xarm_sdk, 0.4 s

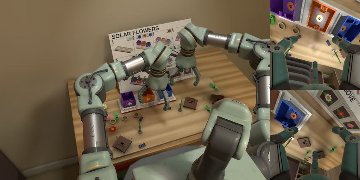R 566 -245 102, 0 0 -100, 18 -98 0, 105, tips 0 -60 147, 53 30 147, -53 30 147. L 485 -77 103, -3 3 -100, 76 -65 -4, 106, tips 0 60 147, 53 -31 146, -53 -31 146. Base. Camera -115 177 847, 66 -18 -73, -29 -96 -3
right.set_servo_cartesian([566.3, -244.8, 101.6, 179.9, 0.1, 10.5])
right.set_gripper_position(627)
right.move_thumb(0.0, -59.7, 146.6)
right.move_index(52.6, 30.1, 146.8)
right.move_middle(-52.6, 30.5, 146.8)
left.set_servo_cartesian([485.3, -77.5, 102.5, -177.7, -0.1, 49.4])
left.set_gripper_position(634)
left.move_thumb(0.0, 59.9, 146.6)
left.move_index(53.3, -30.6, 146.5)
left.move_middle(-53.4, -30.6, 146.5)
base.move(0.0, 0.0, 0.0)

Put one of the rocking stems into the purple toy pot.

right.set_servo_cartesian([468.9, -287.8, 122.2, 179.9, 0.2, 10.5])
right.set_gripper_position(472)
right.move_thumb(0.0, -52.1, 146.6)
right.move_index(37.7, 21.5, 145.8)
right.move_middle(-37.6, 21.5, 145.8)
left.set_servo_cartesian([424.0, -4.7, 109.5, -179.2, 0.0, 49.3])
left.set_gripper_position(474)
left.move_thumb(0.0, 51.7, 146.7)
left.move_index(37.9, -21.5, 145.7)
left.move_middle(-37.9, -21.5, 145.7)
base.move(0.1, -0.1, 0.0)
